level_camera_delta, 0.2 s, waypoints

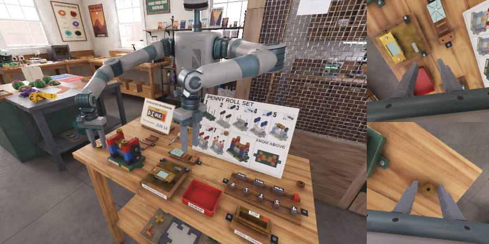R -460 522 738, 0 100 0, -99 0 13, 48. L 22 387 541, -1 100 -1, 74 1 68, 48. Base. Camera 538, 0 46 89, 100 1 0

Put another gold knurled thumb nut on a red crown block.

R500500500500500500500 L574508487500466500500 B500500500
